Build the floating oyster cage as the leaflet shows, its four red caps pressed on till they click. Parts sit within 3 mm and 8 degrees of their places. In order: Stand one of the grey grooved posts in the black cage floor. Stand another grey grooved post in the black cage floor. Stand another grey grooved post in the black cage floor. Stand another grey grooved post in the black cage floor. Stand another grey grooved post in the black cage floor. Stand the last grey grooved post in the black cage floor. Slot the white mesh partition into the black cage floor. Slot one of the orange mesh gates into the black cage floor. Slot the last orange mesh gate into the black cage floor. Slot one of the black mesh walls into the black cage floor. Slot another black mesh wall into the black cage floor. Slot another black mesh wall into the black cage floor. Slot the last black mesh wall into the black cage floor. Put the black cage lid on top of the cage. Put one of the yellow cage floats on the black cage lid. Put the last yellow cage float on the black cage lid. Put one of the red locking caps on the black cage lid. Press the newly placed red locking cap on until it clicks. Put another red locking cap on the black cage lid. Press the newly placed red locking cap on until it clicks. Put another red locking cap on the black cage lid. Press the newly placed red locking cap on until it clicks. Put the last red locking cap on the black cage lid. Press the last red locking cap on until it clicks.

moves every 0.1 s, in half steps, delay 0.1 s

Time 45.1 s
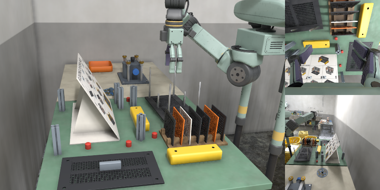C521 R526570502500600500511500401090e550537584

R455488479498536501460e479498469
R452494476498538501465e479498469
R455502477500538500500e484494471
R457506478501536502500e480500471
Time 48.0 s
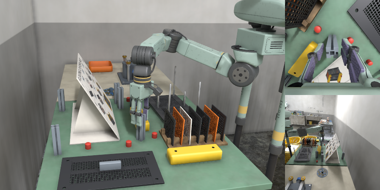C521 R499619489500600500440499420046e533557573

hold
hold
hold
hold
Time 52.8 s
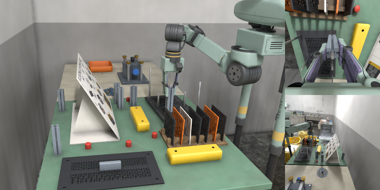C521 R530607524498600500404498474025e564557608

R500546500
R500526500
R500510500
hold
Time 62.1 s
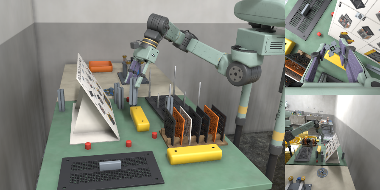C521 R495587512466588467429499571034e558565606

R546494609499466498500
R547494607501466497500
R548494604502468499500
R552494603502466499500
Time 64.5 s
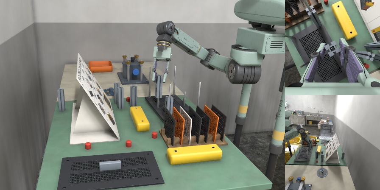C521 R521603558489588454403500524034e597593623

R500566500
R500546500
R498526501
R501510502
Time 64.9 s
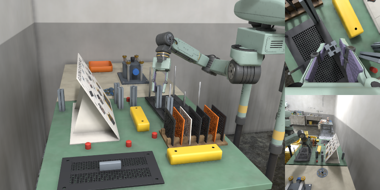C521 R521613558489588454403500524034e600600623

hold
R500500500
hold
R500500500500500500522
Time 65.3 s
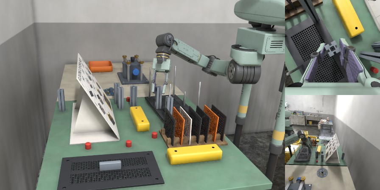C521 R521614558489588455403500524034e600600623

hold
hold
hold
hold
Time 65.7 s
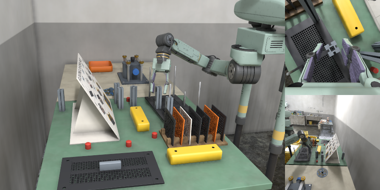C521 R521614559489588455403500524056e600600623

hold
R500498500
R500488500
R500472500
R500448500
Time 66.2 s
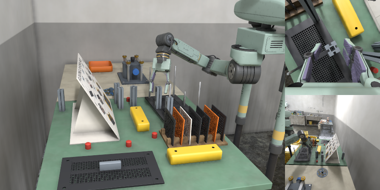C521 R521612558489588455403500524056e599598623

R500426500
R500410500
R500408500502500499500
R499426498508500498500
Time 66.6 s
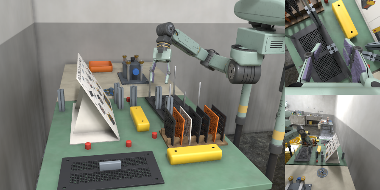C521 R521596559489589455403500524056e595587623

R500448500515500495500e486416496
R501470502525500494500e499394492
R501484502531500492500e501388485
R501494502533500491500e499392477
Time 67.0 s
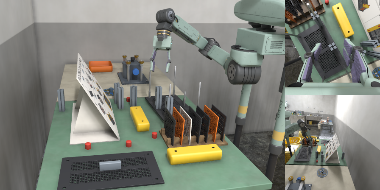C521 R521586559492594468403500525056e594566622

R499502503533500491500
R501510504532500494500
R501516504532500494500
R501522502523500495500
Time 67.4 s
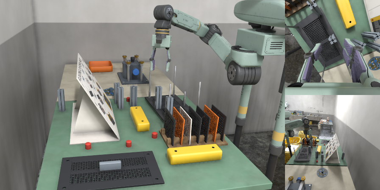C521 R521587559498600491403500525056e590552617

R501522502513500496500
R500514500
R500504500
hold
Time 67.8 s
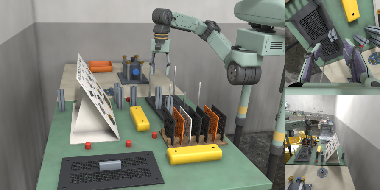C521 R521591560501600500403501525056e588551616

hold
B496500500
B485500499
B474500498
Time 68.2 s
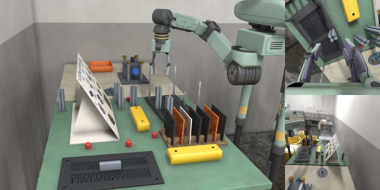C521 R523591560501600500403501525056e591551616

B473499497
B484499498
hold
hold
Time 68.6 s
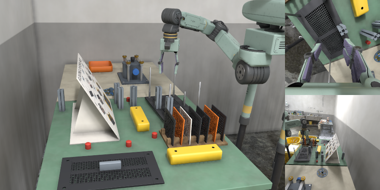C521 R531590563500600499403500525056e599551619

hold
hold
hold
hold
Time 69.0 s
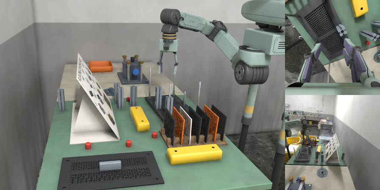C521 R530590563500600499403501525056e598551618

R500514500500500500489
R500532500
R500556500
R498564501
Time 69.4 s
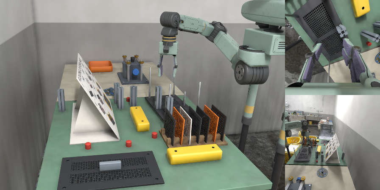C521 R530597563501600500403501525046e598554620

R494542500500498500500
R484514501500494500500
R454490502500486500500
R426482505500478500500
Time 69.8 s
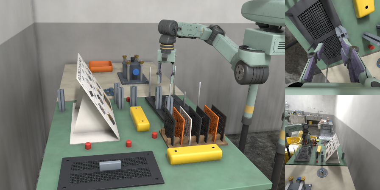C521 R526602563501600499402501520045e594556619

R405488505501472502500
R395498507501468502500
R395506507501468502500
R395508507501468502500
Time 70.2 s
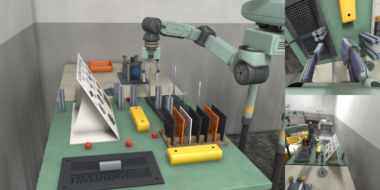C521 R505601564501600499400501499045e578558613

R393510507501468502500
R396514509501468502500
R397518508501468502500
R410520506501472504500
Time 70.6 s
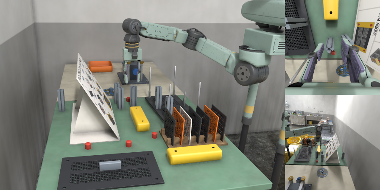C521 R483603566502600499403501476045e563561604

R434524504501480504500
R463524502501488504500
R485516501
R496506499
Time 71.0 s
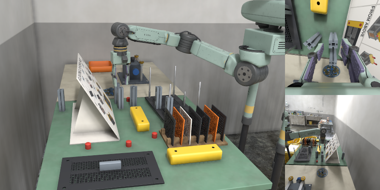C521 R474608567501600500406500466045e557564599

hold
hold
R500510500
R500522500
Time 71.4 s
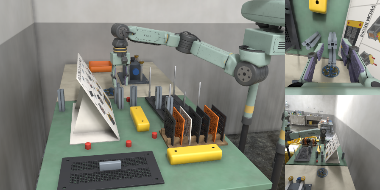C521 R474608567500600500406500467045e557564599

R500538500
R500548500
R500544500
R498528501
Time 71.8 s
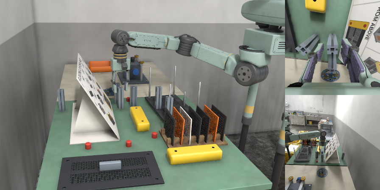C521 R474617567500600500406500466045e557568600

R500514500
hold
hold
R501498502502502499470
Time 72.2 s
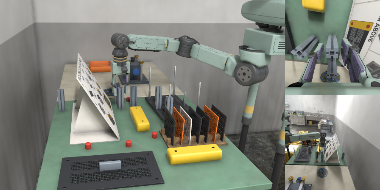C521 R474619567500600500406500466045e557569601

hold
R500500500500500500500
hold
hold
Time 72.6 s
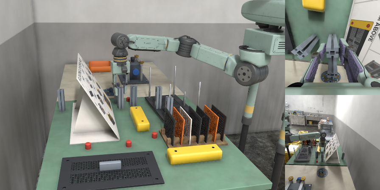C521 R474619567500600501406500467026e557569601

hold
hold
hold
R500496500
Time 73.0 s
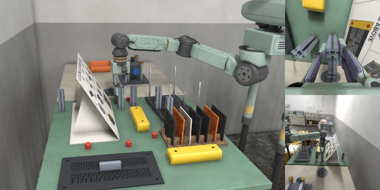C521 R474619567500600501406500467025e557569601

R500482500
R500462500
R500430500
R500406500
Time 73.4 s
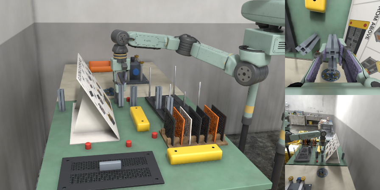C521 R474611567500600500406500467025e557565599

R500394500
R504396499
R521418500
R542442501
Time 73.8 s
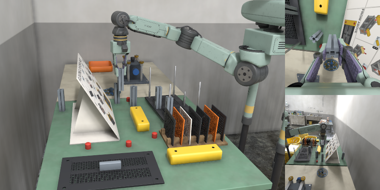C521 R476590567500600500406500467025e557555596

R572464502500502500500
R599476502
R614482503499504498500
R614484503
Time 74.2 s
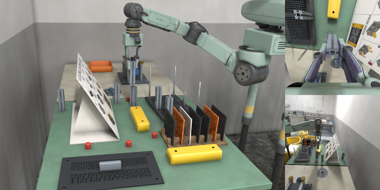C521 R495584567499600501405499468025e571552606

R612484502
R614484501499502496500
R614488503499504498500
R616496502e589498534
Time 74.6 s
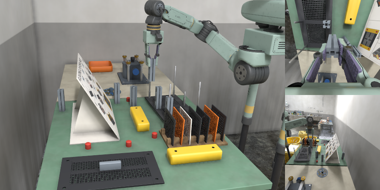C521 R518581567499600501405499470025e588551615

R614506503499502496500e603482526
R614514503499502496500e607484520
R614518501499504498500e603502519
R606522502e590524519
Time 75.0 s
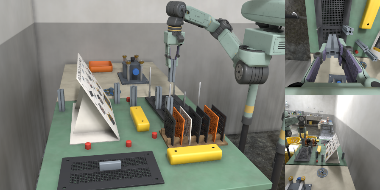C521 R542583567499600501404499472025e610549620

R580532501497502497500e568530516
R551540500e544528511
R525538500e527516506
R508528499e519500500
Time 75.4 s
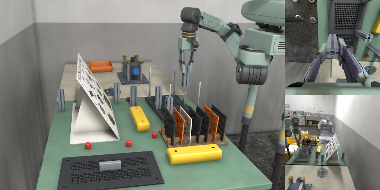C521 R554591568500600500404500473025e621555623

R500514500e510492497
R500504500e504496499
hold
hold
R498506501
